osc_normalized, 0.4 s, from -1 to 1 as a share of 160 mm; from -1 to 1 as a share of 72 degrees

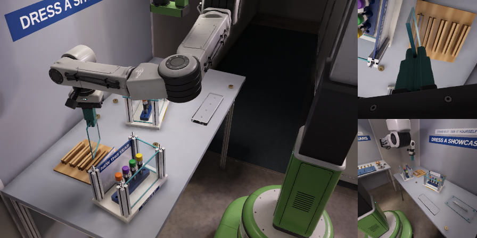R 634 347 265, 1 0 -100, 92 39 1, 3. Base. Camera 37 965 906, 32 -72 -61, -91 -42 1

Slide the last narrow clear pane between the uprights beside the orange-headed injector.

[-0.365, 0.318, 0.301, 0.000, 0.002, 0.382, 1.00, 0.000, 0.000, 0.000]
